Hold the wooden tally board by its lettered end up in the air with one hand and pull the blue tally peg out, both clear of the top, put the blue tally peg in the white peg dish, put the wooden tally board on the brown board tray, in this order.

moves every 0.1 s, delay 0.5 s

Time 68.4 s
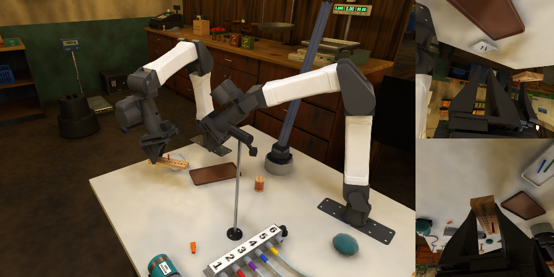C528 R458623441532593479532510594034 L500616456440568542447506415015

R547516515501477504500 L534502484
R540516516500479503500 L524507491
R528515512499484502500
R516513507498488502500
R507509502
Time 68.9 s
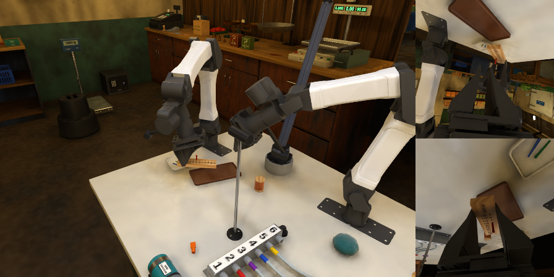C528 R483628446530595496498505600034 L522608443435561545447506415015

hold
hold
L508508497499502497500
hold
R499501499497498501500
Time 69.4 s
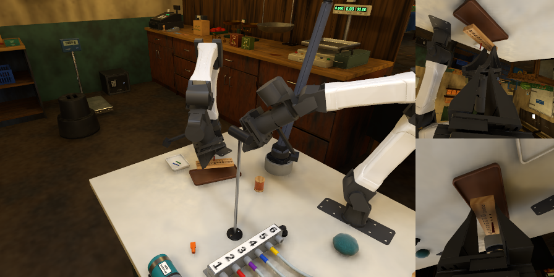C528 R497634452529595507477500597034 L527607440435560546447507416015

R502508500499499499500
R504516501500499497500
R505523502500500495500
R505528502501500494500
R505529501
R504526499
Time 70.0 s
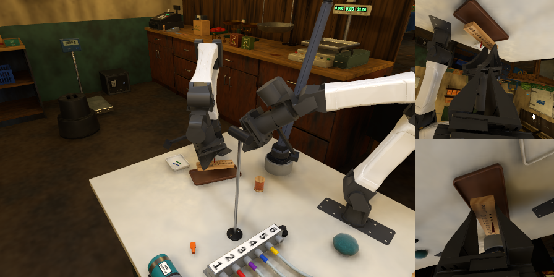C528 R497635451529596506475501597034 L528607440435560546446507416015

R503520497
R503515496
R502511496
R502509497
hold
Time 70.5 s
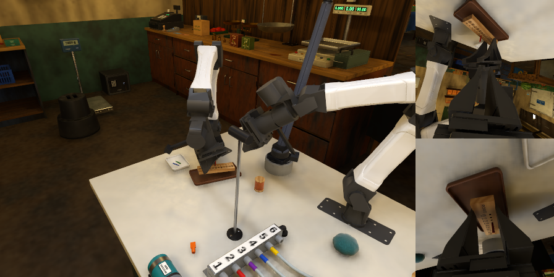C528 R498641453532595508476500597034 L528607440435560547446507416015

hold
R500508500500500499514
hold
hold
hold
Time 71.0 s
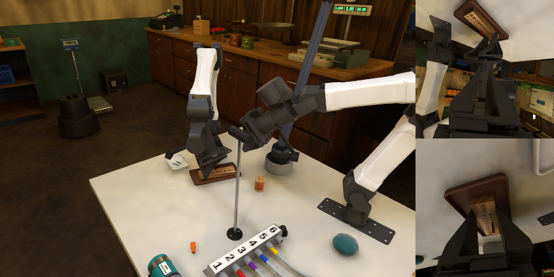C528 R499644452533594507476502597034 L528607440435560547446507416015

R501505500
R502494500499500499500
R503481500
R506468499499501500500
R507454497499502501500
R496442494499505504500
R484438497501507507500
R476444504503509508500
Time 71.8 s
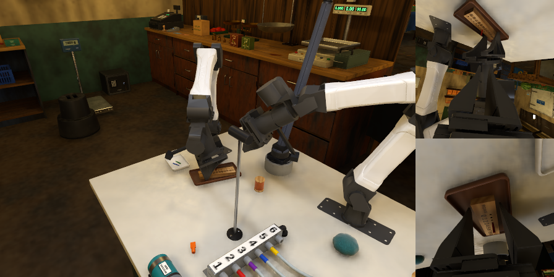C528 R499645452533594506476502597048 L528607440435560547446507416015

R475454511504509508500
R480469516
hold
hold
R495491507501502503500
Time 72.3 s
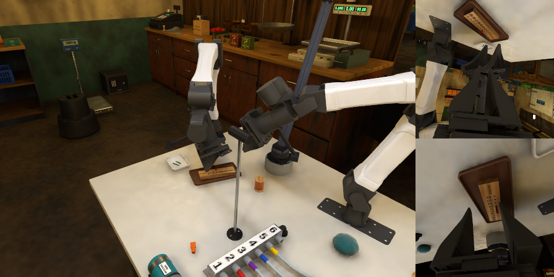C528 R499632448532595503477505597048 L528607440435560547446507416015

hold
hold
hold
hold
hold
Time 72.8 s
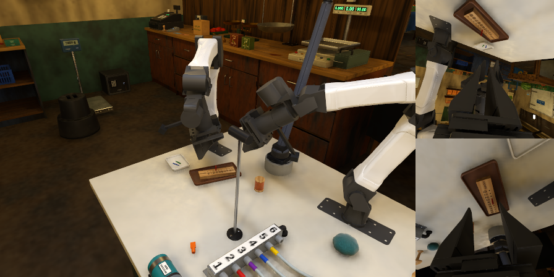C528 R493622451527596505483500599048 L528607440435560547446507416015

hold
hold
hold
hold
hold
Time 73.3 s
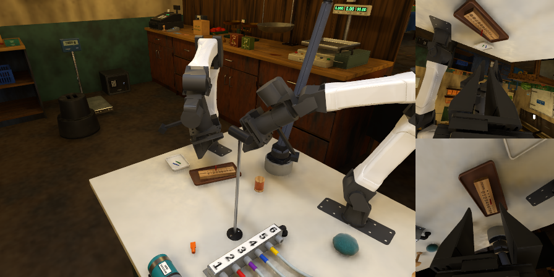C528 R493622451527596506484499599048 L528607440435560546446507416015

hold
hold
hold
hold
hold
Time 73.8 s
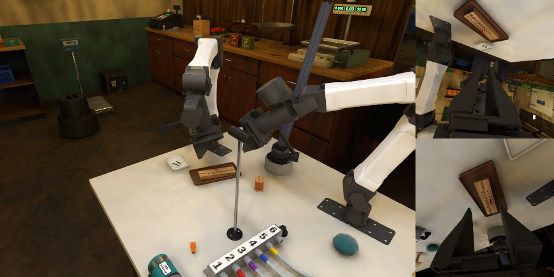C528 R493622451527596506484499599048 L528607440435560546446507416015

done
